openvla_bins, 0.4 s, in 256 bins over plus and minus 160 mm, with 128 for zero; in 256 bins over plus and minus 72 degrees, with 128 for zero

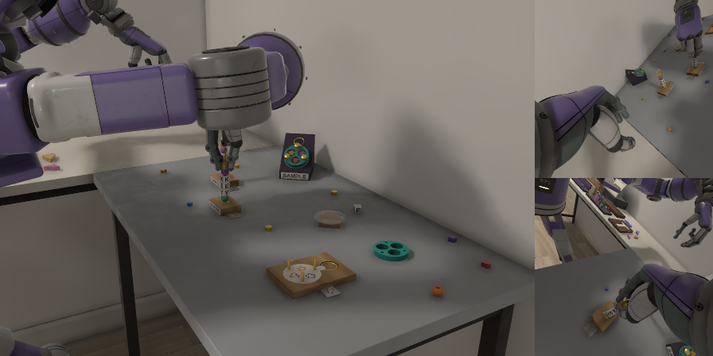R -82 -28 1017, 1 95 32, -80 -19 57, 5, tips 14 37 124, 24 56 125, 6 57 125, -10 40 63. L -280 -225 1258, 0 94 34, -100 3 -9, 36, tips 15 -21 125, 24 -72 125, 6 -72 125, -10 -40 66. Base. Camera 1214, 0 -94 -34

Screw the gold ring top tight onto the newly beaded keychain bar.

128 128 128 129 193 151 0 128 128 128 128 127 128 128 128 128 128 128 126 128 128 128 128 128 128 97 128 128 128 128 128 128 128 128 128 128 128 128 128 128 128
